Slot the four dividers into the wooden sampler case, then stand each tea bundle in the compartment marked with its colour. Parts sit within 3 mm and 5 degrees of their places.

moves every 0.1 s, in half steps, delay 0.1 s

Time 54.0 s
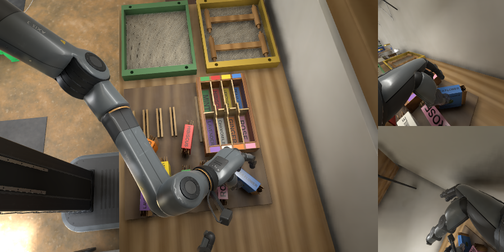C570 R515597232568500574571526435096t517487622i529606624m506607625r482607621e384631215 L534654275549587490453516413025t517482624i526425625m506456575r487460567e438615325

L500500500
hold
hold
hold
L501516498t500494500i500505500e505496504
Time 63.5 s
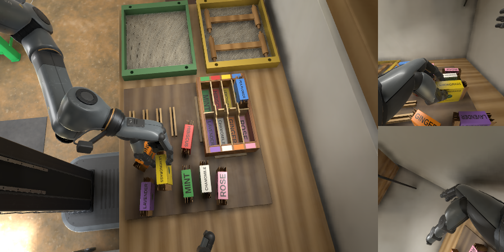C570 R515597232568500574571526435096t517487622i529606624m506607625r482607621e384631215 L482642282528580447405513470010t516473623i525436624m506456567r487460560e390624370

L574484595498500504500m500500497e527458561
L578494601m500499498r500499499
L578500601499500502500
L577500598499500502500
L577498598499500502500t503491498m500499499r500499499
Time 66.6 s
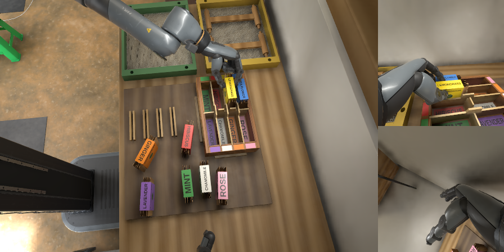C570 R515597232568500574571526435096t517487622i529606624m506607625r482607621e384630215 L529656345523580444405507471011t516473623i525436624m506455563r486458556e411601392

hold
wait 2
L500502500t502492498i499507498
L500504500t501497500i500502500
Lt500501500i500499500
Lt500501500i500499500
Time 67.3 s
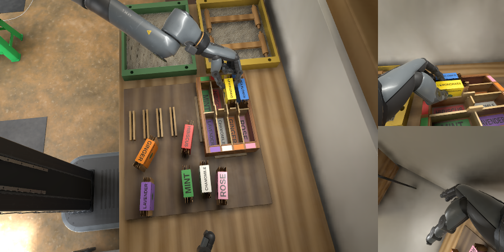C570 R515597232568500574571526435096t517487622i529606624m506607625r482607621e384630215 L529657345523580444405507471012t516474623i525436625m506455563r486458556e411602392

L498496499t500502500i500498500
L498492499
L498480499
L500470500i500499500m500501503r500501502
L500478500i500499500m500501507r500501505
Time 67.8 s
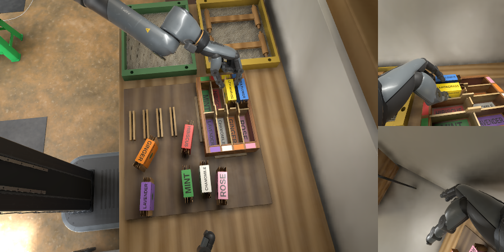C570 R515597232568500574571526435096t517487622i529606624m506607625r482607621e384630215 L529654344523580444405507471015t516476623i525433625m506455563r486458556e411601392

L500492500t501500500i500498500m500502507r500500506
Lm500501507r500501506
Lm500500505r500501505
Lr500501504
hold
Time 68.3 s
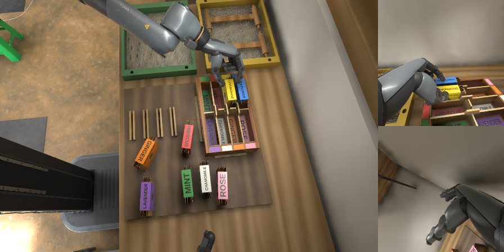C570 R515597232568500574571526435096t517487622i529606624m506607625r482607621e384630215 L529652344523580444405507470015t517476623i525431625m506456573r487459565e411600393

Lm500500501
hold
hold
hold
L485500483t500503500i500497500
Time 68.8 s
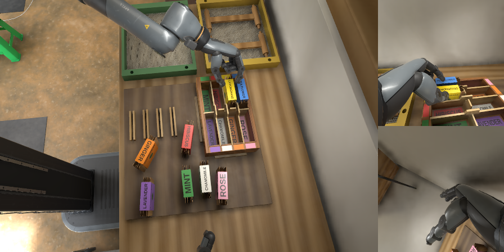C570 R515597232568500574571526435096t517487622i529606624m506607625r482607621e384630215 L529652344523580444405507471015t517476623i525431625m506456575r487460566e411600393

L468500463500504500500t500507500i501494500e481510499
L449500440501510498500e474510500
L437500422502516496500
L430500413502520496500
L428500412500522494500
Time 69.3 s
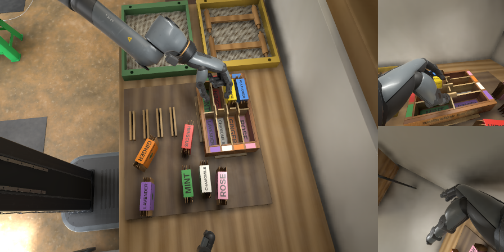C570 R515597232568500574571526435096t517487622i529606624m506607625r482607621e384630215 L517652330519580443403509479025t517482623i526425625m506456575r487460566e405603393

L433502421500520494500
L441502428500516496500
L452502442501512498500
L463504453500510500500
L474504468
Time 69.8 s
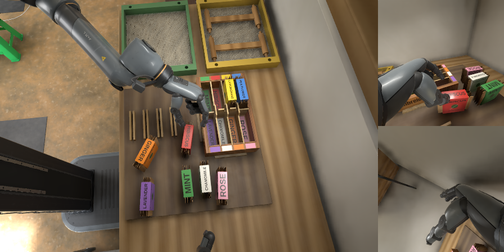C570 R515597232568500574571526435096t517487622i529606624m506607625r482607621e384630215 L500653310514580442401513495025t517483623i526425625m506456575r487460566e397608389

L483506478500502500500
L489504489
hold
L500500500
hold
L502502501t500496500i500503500
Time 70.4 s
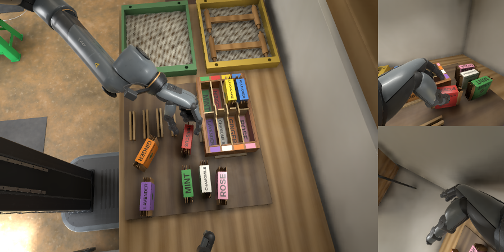C570 R515597232568500574571526435096t517487622i529606624m506607625r482607621e384630215 L497654306513580441401513496025t517483623i526425625m506456575r487460566e395611387

L502516501t500491500i499509500
L502530501t500496500i500504500
L502532501t500495499i499505499m500500499r500500499
L500526500t500499500i500503500m500500501r500500501
L500516500t500497500i500504500
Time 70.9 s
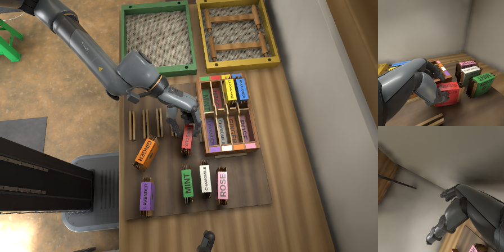C570 R515597232568500574571526435096t517487622i529606624m506607625r482607621e384630215 L497659306512580441401513496016t517476623i525432625m506456574r487460566e395613385

Li500504500m500500501r500500501
Lt500496500i500501500
Lt500498500i500503499m500500499r500500499
Lt500494499i499507498m500500497r500500497
L499496502t501491498i499511497
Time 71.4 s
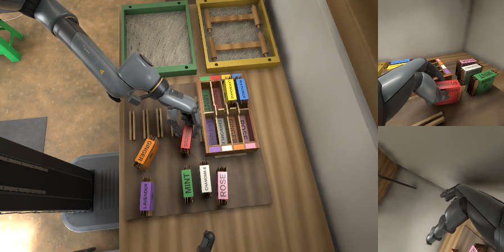C570 R515597232568500574571526435096t517487622i529606624m506607625r482607621e384630215 L497661306512580441401513496012t517474624i525434625m506456575r487460567e394613385

L499478502m500500497r500500497
L501454503t501490497i499510497m500500497r500500497e509480521
L511428515500496500500t502489498m500500497r500500497e516466530
L522418535499490502500m500500497r500500497e518458535
L542434562498484504500t503490498m500500497r500500497
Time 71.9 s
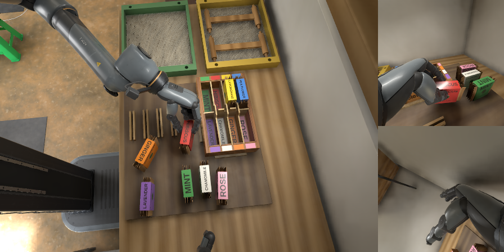C570 R515597232568500574571526435096t517487622i529606624m506607625r482607621e384630215 L498651308513580442401513495010t515473623i525437624m506456570r487459562e396609389

L557462583500482504500
L562482592500480504500m500500497r500499497
L559494589498480504500
L553500578498482504500m500500497
L543500565499486502500m500499498r500499499
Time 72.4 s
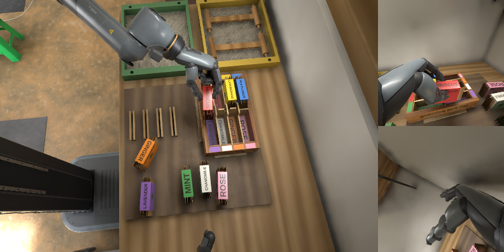C570 R516597232568500574571526435096t517487622i529606624m506607625r482607621e384630215 L513641329520580444403509478010t516473623i525437624m506456566r487459558e401600395

L535500553499492502500
L525500538500496500500
L513504520
L504508506
hold
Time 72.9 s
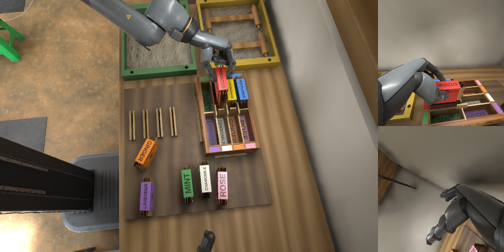C570 R516597232568500574571526435096t517487622i529606624m506607625r482607621e384630215 L522641342523580444405507471011t516473623i525437624m506455564r486458557e404597397

hold
hold
L500502500498498504500
L497506501497498507500
L498510499
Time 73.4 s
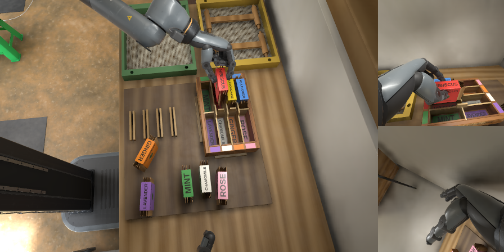C570 R515597232568500574571526435096t517487622i529606624m506607625r482607621e384630215 L521642342522580444405506470011t516473623i525437624m506455564r486458557e404597397

L501516498499500502500
L501522498
L500526496
L496540498500500496500
L494550500501500492500e486530481
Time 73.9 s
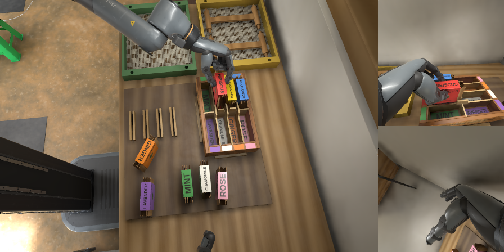C570 R515597232568500574571526435096t517487622i529606623m506607625r482607621e384630215 L521648341521580444405504470011t516473623i525437624m506455564r486458557e405599395

L494544500500500494500t504489497m500500499e489526485
L496530500
L499514502
L500504500
hold
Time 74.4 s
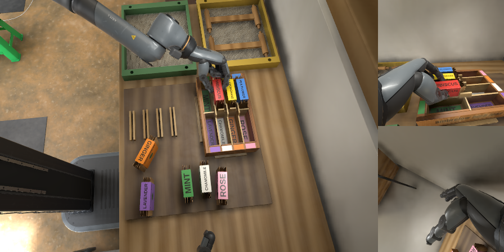C570 R516597232568500574571526435096t517487622i529606624m506607625r482607621e384631215 L520657342524579444405508470011t517473623i525436624m506455563r486458557e402605392

hold
L500500500t502492498i499507498
L503502499t501497500i500502500
Lt500501500i500499500
L500500500t500501500i500499500
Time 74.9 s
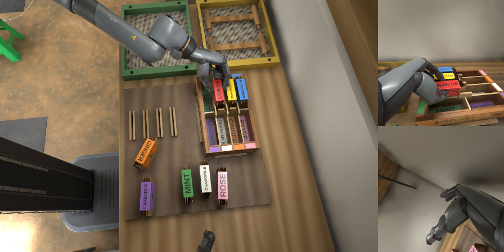C570 R515597232568500574571526435096t517487622i529606624m506607625r482607621e384631215 L521658341524579444405508470012t517474623i525435625m506455563r486458557e402605392

L497498501t500502500i500499500
L497492501i500499500
L498478499
L498470499i500499500m500500501r500500501
L500480500i500498500m500501506r500501505
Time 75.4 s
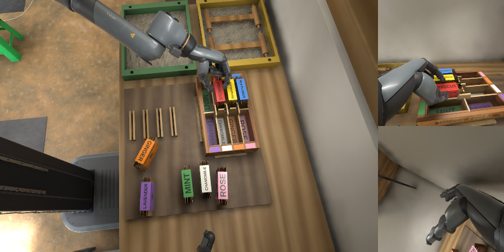C570 R515597232568500574571526435096t517487622i529606624m506607625r482607621e384631215 L520654342524579444405508470015t516476623i525434625m506455563r486458557e402604392

L500492500m500500507
Lm500500506r500501505
Li500499500m500500506r500501505
L500502496t500502500i500497500
L493500480t500507500i500493500m500500503r500501503
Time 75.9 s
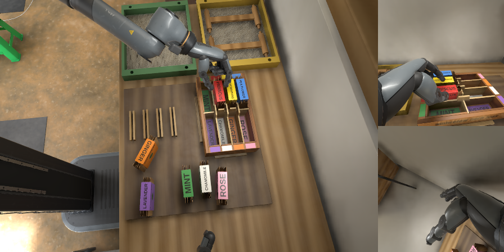C570 R515597232568500574571526435096t517487622i529606624m506607625r482607621e384631215 L520652341524579444405508470016t516476623i525432625m506456572r487459564e402603393

L484500459m500500502
L474498431503500499500r500500501
L468498409
L463498399502500496500e485550451
L461500394502502496500
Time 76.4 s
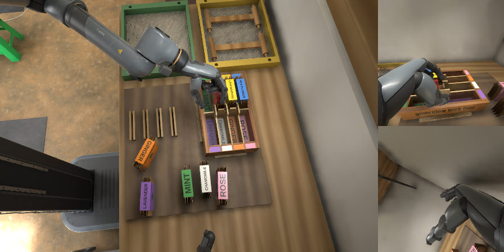C570 R515597232568500574571526435096t517487622i529606624m506607625r482607621e384631215 L514653324525580445405509470025t516483623i526425625m506456575r487460567e399611387

L459500388502502496500
L460500391
L462500392501500498500e494540435
L462502396503500499500
L467500407501502498500
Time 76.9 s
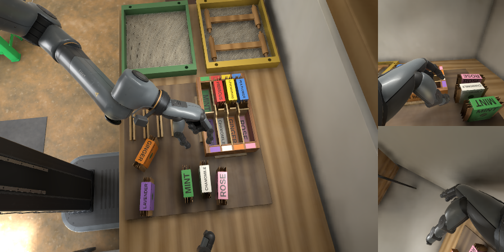C570 R515597232568500574571526435096t517487622i529606624m506607625r482607621e384631215 L503653294526580446405512471026t516483623i526425625m506456575r487460567e396624370

L470500419501502498500
L475502434
L482504448501500498500e500510468
L487504462
L491504475
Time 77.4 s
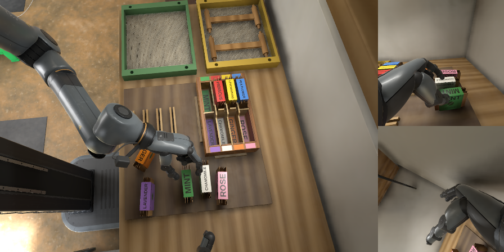C570 R515597232568500574571526435096t517487622i529606624m506607625r482607621e384630215 L496653274527580447405514472026t516483623i526425625m506456575r487460567e395630355

L494502487
hold
hold
hold
L502516501t500493500i499506500
L504532502t500487500i499511500
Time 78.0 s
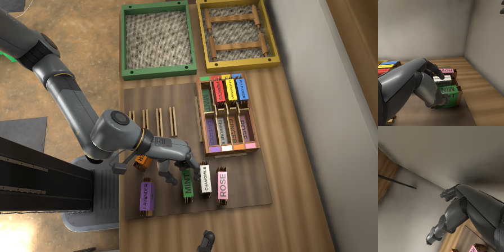C570 R515597232568500574571526435096t517487622i529606623m506607625r482607621e384630215 L495654272527580447405514472026t516483623i526425625m506456575r487460567e395631353

L501534503t501497500i500504500
L500528500499500502500t501494499i500505499m500500499r500500499
L500514500t500499500i500501500m500500499r500500501
Lt500497500i500499500m500500501r500500501
Lt500501500i500501500m500500501
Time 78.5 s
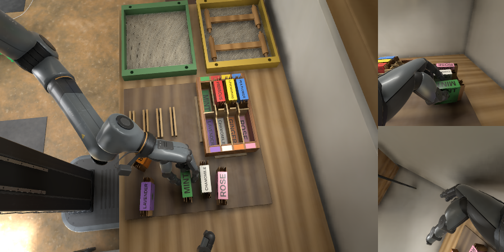C570 R515597232568500574571526435096t517487622i529606624m506607625r482607621e384630215 L496661272526580447405513472012t517474623i525433625m506456574r487460566e394631352

Lt500497499i499506498m500500499r500500498
Lt500493498i499510497m500500497r500500497
L500496500t500491498r500500497
L500476500t501491498m500500497r500500497
L501450503t502491498m500500497r500500497e513496510
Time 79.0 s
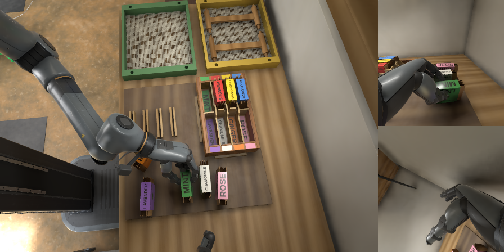C570 R515597232568500574571526435096t517487622i529606624m506607625r482607621e384630215 L496661272526580447405513472011t516473623i525435624m506456573r487460565e394631352

L505424519i499507498m500500497r500500497e519492523
L509408541498500499500m500500497r500500497e519490534
L516426573496500500500e509482553
L522452604495500502500m500500497r500500497e497472572
L526476621492500503500e487464581
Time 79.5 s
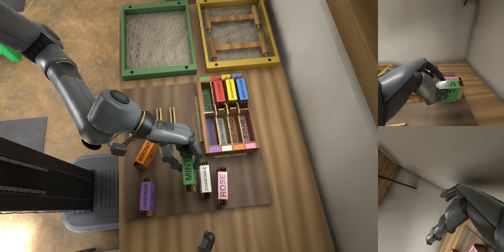C570 R515597232568500574571526435096t517487622i529606624m506607625r482607621e384631215 L498642281527580446405512472010t516472623i525435624m506456568r487460560e397628360

L528492623492500503500m500500497r500499498e482458581
L529498624493498501500e481452579
L528500622495498502500
L527504619495500502500t503491498m500499498r500499499
L527504615493500501500
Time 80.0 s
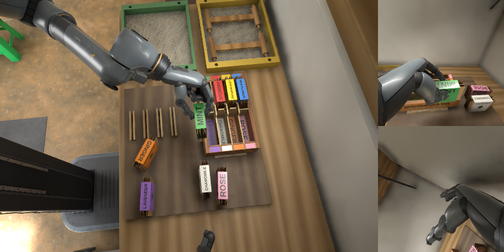C570 R515597232568500574571526435096t517487622i529606624m506607625r482607621e384630215 L506639315525576440405508470010t516472623i525435624m506456565r487459558e393616382

L524506600495500502500
L519510581
L512520555499498502500
L507526531
L503524514
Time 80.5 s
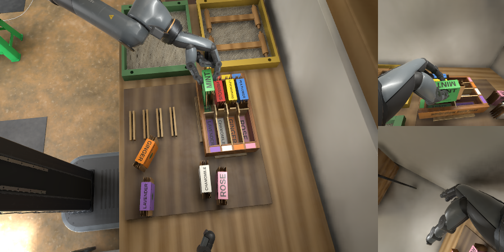C570 R515597232568500574571526435096t517487622i529606624m506607625r482607621e384630215 L511641340524574437405505470011t517473623i525435624m506455563r487458557e392603394

L500514504
L500506500
hold
hold
L503504497498502504500
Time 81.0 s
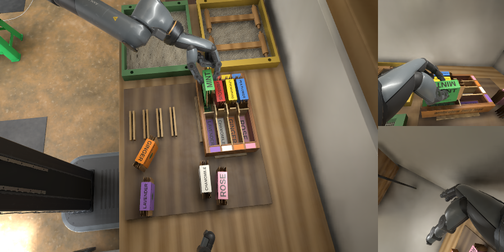C570 R515597232568500574571526435096t517487622i529606623m506607625r482607621e384630215 L512645342524574437405505469011t517473623i525435624m506455563r487458557e392603394

L506510496499504508500
L505514498
L501514503501500503500
L498518504
L497520501504500500500
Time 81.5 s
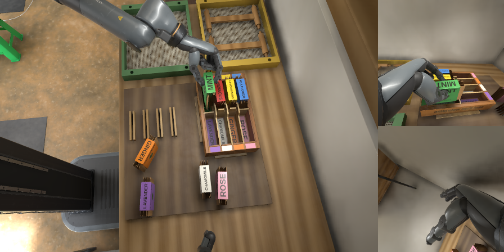C570 R516597232568500574571526435096t517487622i529606624m506607625r482607621e384630215 L513648342520575437404501471011t517473623i525435624m506455563r487458557e394602395

L497526492512500496500
L497532486519498495500
L498530488515498495500
L498524495
L496516498
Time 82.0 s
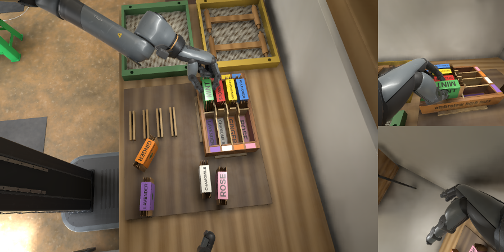C570 R516597232568500574571526435096t517487622i529606624m506607625r482607621e384630215 L512656340523581445405507471011t517473623i525435624m506455563r487458557e393609389

hold
hold
L500498500
hold
hold
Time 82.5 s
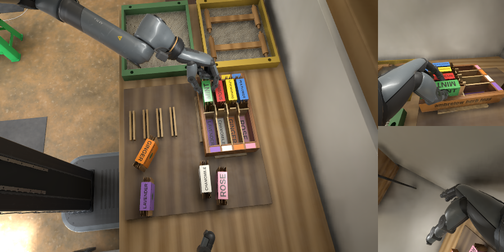C570 R515597232568500574571526435096t517487622i529606624m506607625r482607621e384630215 L512657340523581445405507471011t517473623i525435624m506455563r487458557e392610388

L502498501
hold
hold
hold
L500502500t501495499i499504499
Lt500501500i500501500
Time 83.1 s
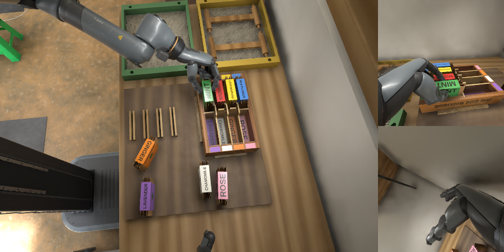C570 R515597232568500574571526435096t517487622i529606624m506607625r482607621e384630215 L512657340523581445405507471011t517473623i525435624m506455563r487458557e393610388

Li500499500
hold
L497498501
L497492501
L498480499
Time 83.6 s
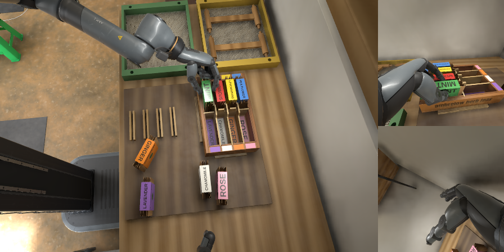C570 R515597232568500574571526435096t517487622i529606624m506607625r482607621e384630215 L512657340523581445405507471013t516474623i525434624m506455563r487458557e392610388

L498470499e505482515
L500478500e505484515
Le502494505
hold
hold
hold
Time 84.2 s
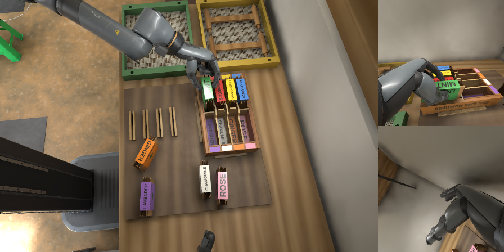C570 R515597232568500574571526435096t517487622i529606624m506607625r482607621e384630215 L512652340523581445405507471013t516474623i525434624m506455563r487458557e393607391

Li500501500
Lt501499500
L498500499
hold
Li500501499
L500500500
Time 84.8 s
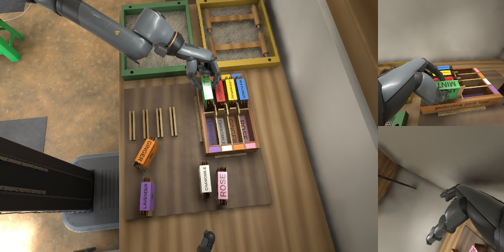C570 R515597232568500574571526435096t517487622i529606624m506607625r482607621e384630215 L511652340523581445405507471013t517474623i525434624m506455563r487458557e393607391

Lt500498499
Li500501500
L500506500499502502500
L502516501496506505500
L504522502496506505500
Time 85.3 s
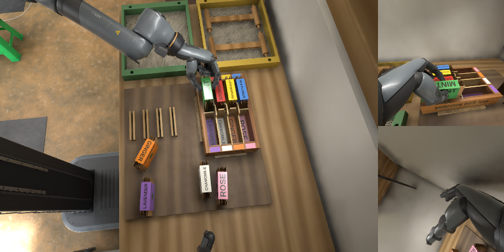C570 R515597232568500574571526435096t517487622i529606623m506607625r482607621e384630215 L511654340520580444404505473013t517474623i525434624m506455563r487458557e394606392

L504520502495506502500t500499500
L501514503497504503500i500502500
L500504500
hold
hold
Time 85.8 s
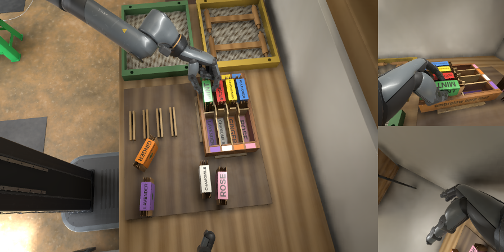C570 R515597232568500574571526435096t517487622i529606624m506607625r482607621e384630215 L512657340517579441403503475013t517474623i525434624m506455563r487458557e396604393

hold
Lt500501500i500499500
Li500498500
Lt500502501
Li500498500
Lt500501500
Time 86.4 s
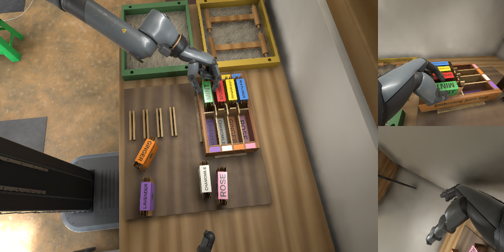C570 R515597232568500574571526435096t517487622i529606624m506607625r482607621e384630215 L512657340517579441403503475015t516475623i525433624m506455563r487458557e396605393

hold
hold
L499496502
L497486501t500501500m500501505r500501504
L498472499i500499500m500500506r500501505
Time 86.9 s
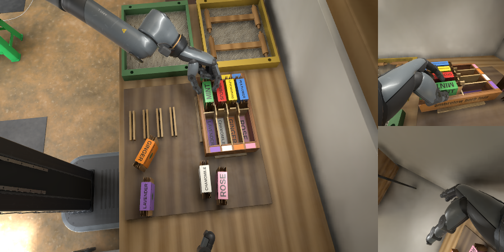C570 R515597232568500574571526435096t517487622i529606624m506607625r482607621e384630215 L512657340517579441403503475016t516476623i525432624m506455563r487458557e396604393

L500472500t500502501i500498501m500500506r500501505
L501486498m500500506r500501505
Lm500501505r500501505
L500500500m500501504
Lm500500502
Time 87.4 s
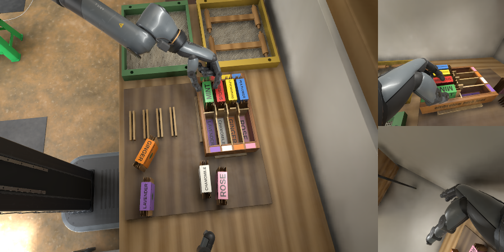C570 R515597232568500574571526435096t517487622i529606624m506607625r482607621e384630215 L512652340517579441403503475019t516478624i526430625m506456572r487460565e396603394

L498498488t500502500i500498500
L496498466501500498500
L496500436503500497500
L495500407509498495500
L494498387510498491500
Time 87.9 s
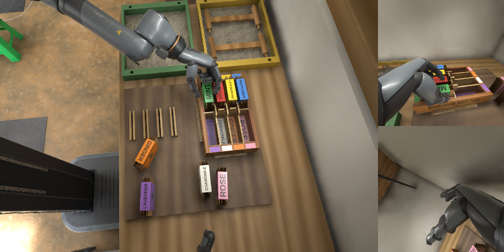C570 R515597232568500574571526435096t517487622i529606624m506607625r482607621e384630215 L511652333518580442403504475021t516480624i526428625m506456574r487460566e396608390

L493498379511498489500
L491500378513496490500e510560411
L491500380513496490500e515548411
L492500387510498491500e515538415
L493502396510498491500e515528420
